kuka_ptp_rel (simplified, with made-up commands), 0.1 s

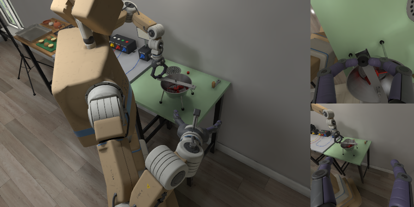R joints -4 57 54 133 -84 34 172, 301 -301 465, 44 80 -41, 84 -53 -12, 126, tips 0 -74 146, 0 74 147. L joints 84 54 -111 108 -66 -11 -13, 323 355 152, 0 0 -100, 91 42 0, 20, tips 0 20 130, 0 -16 131. Torso joints 696. Base. Camera 96 -765 1046, 11 70 -70, 96 -25 -10

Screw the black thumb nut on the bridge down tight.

L: PTP_REL {A1 1.72, A2 -0.26, A3 -2.32, A4 0.38, A5 1.12, A6 0.49, A7 -11.18}
L: GRIP(5.2)
